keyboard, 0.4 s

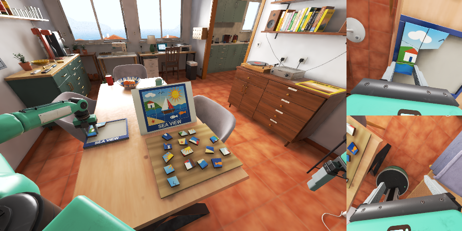R 415 329 131, 0 100 0, 91 0 -41, 110. L -521 550 581, 0 100 -1, 92 1 39, 48. Base. Camera 582, 0 58 82, 100 0 0

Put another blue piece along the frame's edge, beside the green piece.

L> d1 f1 s1 z15
